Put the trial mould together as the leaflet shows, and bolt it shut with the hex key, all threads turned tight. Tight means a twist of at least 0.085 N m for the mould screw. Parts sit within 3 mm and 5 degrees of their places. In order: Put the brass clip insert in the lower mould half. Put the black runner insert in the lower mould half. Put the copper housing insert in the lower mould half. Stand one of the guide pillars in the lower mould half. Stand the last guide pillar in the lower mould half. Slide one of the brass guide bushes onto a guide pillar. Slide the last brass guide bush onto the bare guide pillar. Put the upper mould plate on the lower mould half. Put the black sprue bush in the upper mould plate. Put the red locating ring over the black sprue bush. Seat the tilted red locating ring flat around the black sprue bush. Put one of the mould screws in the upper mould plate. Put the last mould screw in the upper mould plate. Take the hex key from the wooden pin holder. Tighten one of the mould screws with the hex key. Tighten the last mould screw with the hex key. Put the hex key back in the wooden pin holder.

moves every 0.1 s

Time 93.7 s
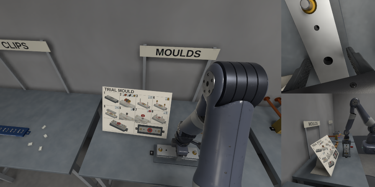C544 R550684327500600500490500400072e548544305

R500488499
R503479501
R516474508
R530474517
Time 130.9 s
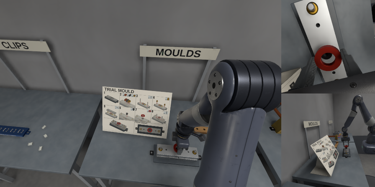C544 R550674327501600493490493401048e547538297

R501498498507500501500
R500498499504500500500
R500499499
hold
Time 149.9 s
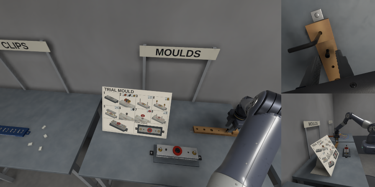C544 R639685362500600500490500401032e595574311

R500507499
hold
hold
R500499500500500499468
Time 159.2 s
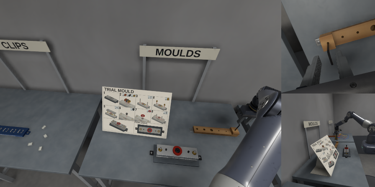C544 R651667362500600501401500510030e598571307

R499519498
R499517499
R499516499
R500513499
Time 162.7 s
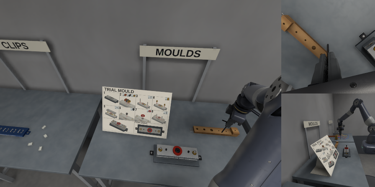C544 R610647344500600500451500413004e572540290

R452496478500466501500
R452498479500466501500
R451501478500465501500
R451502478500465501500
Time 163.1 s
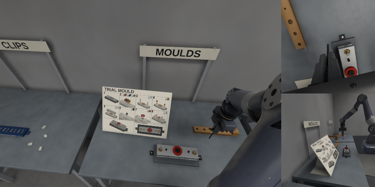C544 R589647335499600500501500400004e561533281

R451504478500465501500
R453507479500466501500
R458510481500469501500
R466511484500474501500
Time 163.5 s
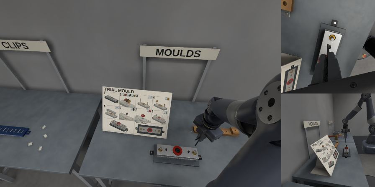C544 R570650327499600499548500412004e553529274

R478510490500482501500
R488509495500489501500
R495506498500494500500
R499504499501497500500
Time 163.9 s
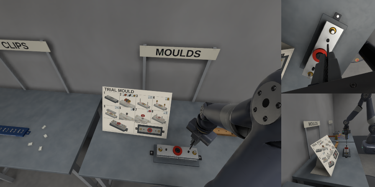C544 R565654325499600499561500421004e551529275

hold
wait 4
R501500500
hold
hold
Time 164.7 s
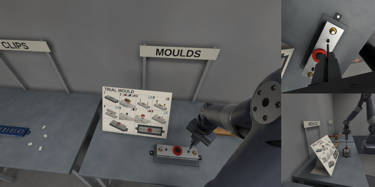C544 R565654325498600500561501421004e551529275

hold
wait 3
R501503500500511500500
R501507500500523500500
R501510499500531501500
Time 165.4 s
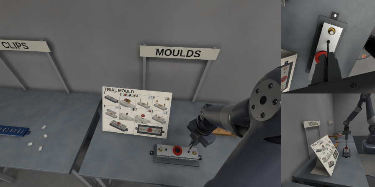C544 R565656325498600500542501409004e552530276

R501511499500532501500
R501508500500525501500
R500505500499517500500
R500503499499510500500
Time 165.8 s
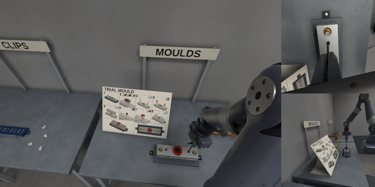C544 R565659325498600500509500400004e553531280

R500501499500505500500
R501500499
hold
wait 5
R500501499
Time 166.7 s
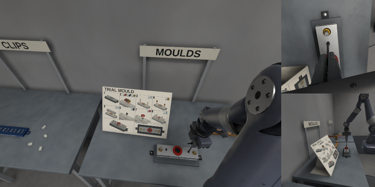C544 R566660325497600500507501400004e553531280

R500502499
R500504500
R500505500500504500500
R500503499500525500500
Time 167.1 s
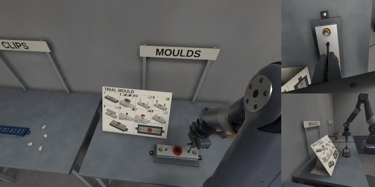C544 R565661325497600500504500400004e554532282

R500501499501547500500
R500501499500557501500
R500501499500560501500
R500501499500560501500
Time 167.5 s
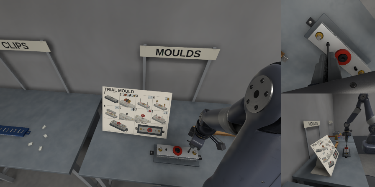C544 R565661325498600503433501426004e553531281

R500501499500560500500
R500501500500559500500
R499501500500559500500
R500501500500560501500
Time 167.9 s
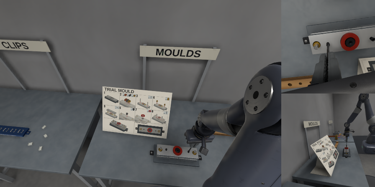C544 R565661325501600503400501505004e553531281

R500501500501560501500
R500501500500559500500
R500501500500560500500
R500501500500560501500
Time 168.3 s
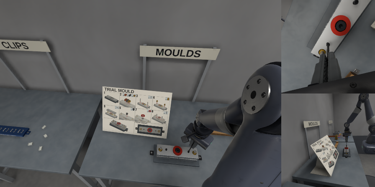C544 R565662325503600502441500581004e552531281

R500501500501560500500
R500501500500560500500
R500501500500559500500
R501501500500559500500
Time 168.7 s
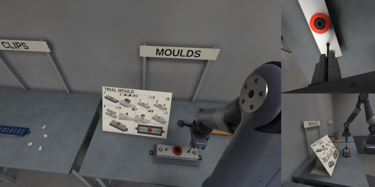C544 R565662325503600500526499597004e552532282

R501501500500560500500
R501501500500559501500
R501501499500559500500
R501501499500559500500
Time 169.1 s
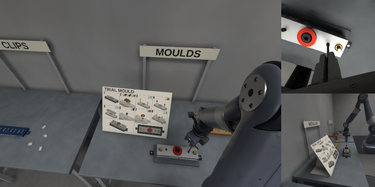C544 R565662326501600498591500541004e553532283

R501501499500557500500
R500500499500536500500
R500500500500512500500
R500500500500502500500
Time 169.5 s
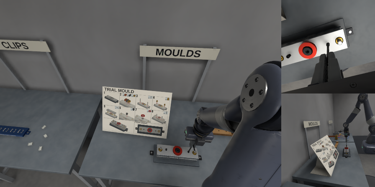C544 R565662326500600498599500489004e553532283

hold
hold
R500497499
R500495499500496500500
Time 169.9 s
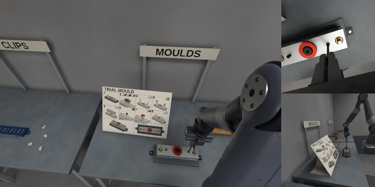C544 R565661326500600498599500489004e553532282

R500496499500475500500
R500498500500453500500
R500499500500444500500
R500500499500442500500
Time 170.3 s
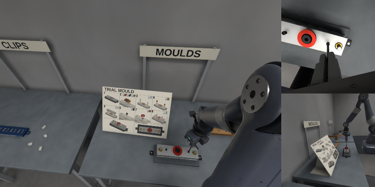C544 R565660326502600498585500553004e552531281

R500500499500441500500
R500500499500440500500
R500499499500441500500
R500499499500440500500
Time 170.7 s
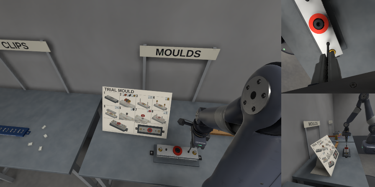C544 R565660325503600500512500599004e552531281

R500500499500442500500
R500500499500441500500
R501500499500441500500
R501499499500440500500
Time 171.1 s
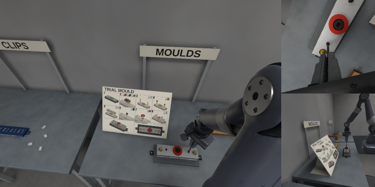C544 R565660325502600502431500572004e552531280

R501499499500441500500
R501500499500441500500
R501500499500440500500
R500500499500442500500
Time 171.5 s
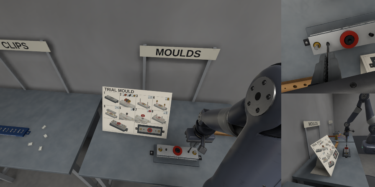C544 R565660325500600503400500492004e552531279

R501500500501441499500
R501500500501441499500
R501499500500441500500
R501499500499440500500
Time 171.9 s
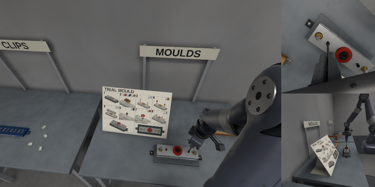C544 R565660325498600502442500418004e553531280

R501500500500441500500
R500500500500440500500
R500499500501441499500
R500500500501445499500
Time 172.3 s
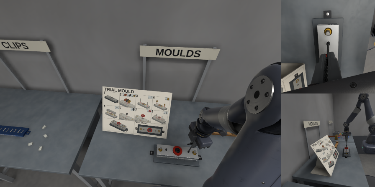C544 R565660325498600500526501404004e553531281

R500503499500466500500
R500505500500492500500
R501504499500522500500
R500501499500546501500
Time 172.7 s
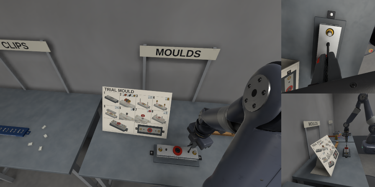C544 R565662325497600500523501403004e554532282

R500500499500557501500
R500500499500559500500
R500500499500559500500
R500500499500558501500
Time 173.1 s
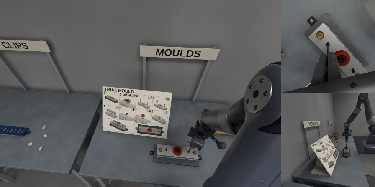C544 R565662325498600502439501420004e553531281

R500500499500559501500
R500500499500559501500
R500500499500559501500
R500500500500560501500
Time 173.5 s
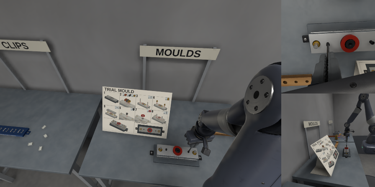C544 R565662325500600504400500496004e553531281

R499500500500559500500
R499500500500559500500
R500500500500559501500
R500500500500559501500
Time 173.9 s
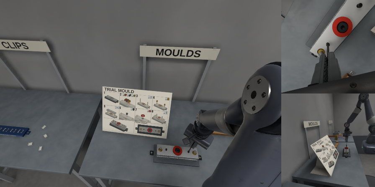C544 R565662325502600502433500575004e552531281

R500500500500559501500
R500500500500559500500
R500500500500560500500
R500500500501559500500
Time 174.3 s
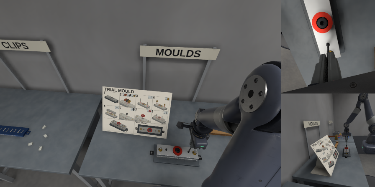C544 R565662325503600500516500599004e552532282

R501500500501559501500
R501500500500559501500
R501500500500559500500
R500500500500559500500
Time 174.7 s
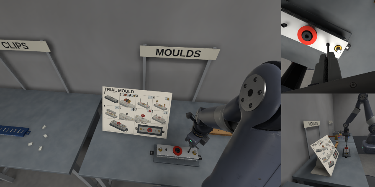C544 R565662326501600498586500551004e553532283

R501500499500559500500
R501500499500556500500
R500500499500535500500
hold
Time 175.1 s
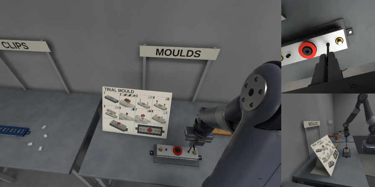C544 R565662326500600498599500489004e553532283

hold
hold
R500497500
R500495500500496500500
R500495499500476500500
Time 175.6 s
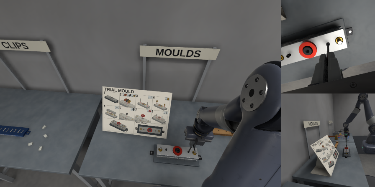C544 R565661326500600497600500491004e553532282

R500498499500454500500
R500500500500443500500
R500500500500441500500
R500499499500441500500
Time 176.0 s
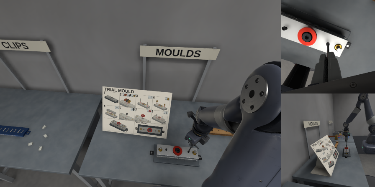C544 R565660326502600498578500563004e552531282

R500499498500441500500
R500500499500442500500
R500500499500441500500
R500500499500441500500
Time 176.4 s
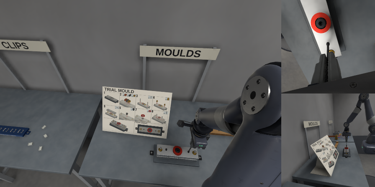C544 R565661325503600500501500600004e552531281

R501499499500441500500
R501499499500441500500
R501500499500441500500
R501500499500441500500
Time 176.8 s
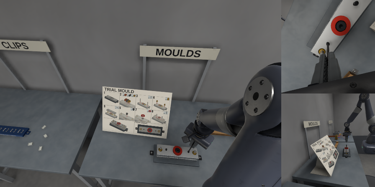C544 R565660325502600503423500564004e552531280

R501500499500441500500
R500499499500440500500
R500499500500441499500
R501500500501441499500
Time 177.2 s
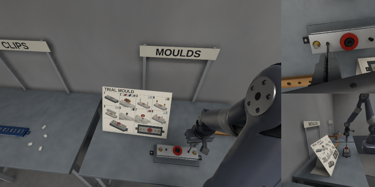C544 R565660325500600503402500481004e552531279

R501500500500441500500
R501500499500440500500
R501500500500440500500
R501499500500441499500
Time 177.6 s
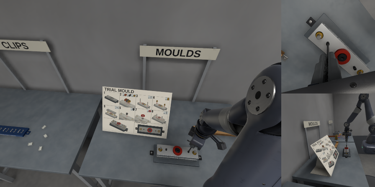C544 R565661325497600502452500412004e553531280

R500499500500441499500
R500500500500441500500
R501500500500444500500
R501503500500465500500
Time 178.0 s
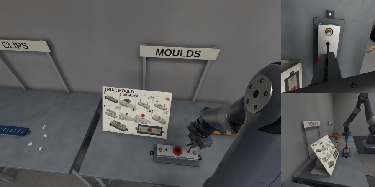C544 R566660325498600500535500406004e553531281

R500505499500491500500
R500504499500523500500
R500501499501547500500
R500500499501558500500
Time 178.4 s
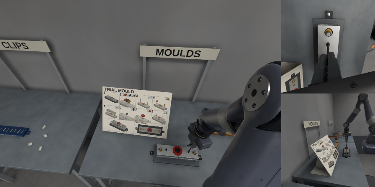C544 R565662325498600501512501401004e554532282

R500500499500559501500
R500500499500559501500
R500500499500559501500
R500500499500559501500
